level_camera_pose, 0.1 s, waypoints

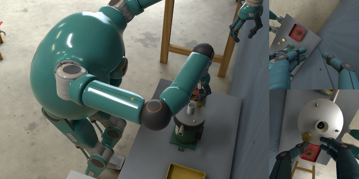R 242 909 806, 1 100 -1, -100 1 -4, 30, tips 0 -24 145, 12 24 147, -12 23 146. L 431 726 974, 2 100 1, 97 -3 23, 42, tips 0 30 145, 12 -29 147, -12 -29 147. Base. Camera 1098, 1 73 69, 100 -1 0
R560727452501600499400501496030t500500500i500500500m500500500 L608682494502600501597497523042t500500500i500500500m500500500 B500500500

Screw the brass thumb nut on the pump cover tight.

R563728450501600499410501543031t500499500m500500501 L608682494502600501597498523042m500499500
